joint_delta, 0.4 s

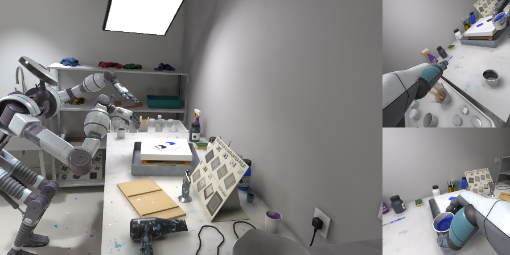R joints 98 23 -50 125 20 -108 103, 744 29 1000, 43 45 -79, 82 -56 13, 52, tips 23 21 153, 30 93 154, 5 93 155. L joints 20 83 44 113 91 -81 6, 598 536 1031, 1 0 -100, -97 25 -1, 35, tips 73 -128 92, 38 -177 119, 6 -190 126. Torso joints 275. Base. Camera 938 -1932 1560, 10 96 -27, 99 -8 8

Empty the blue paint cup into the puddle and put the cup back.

R423474507599472549579485t499504500i500497500m500498500 L500501500500500500500501t500500500i500500500
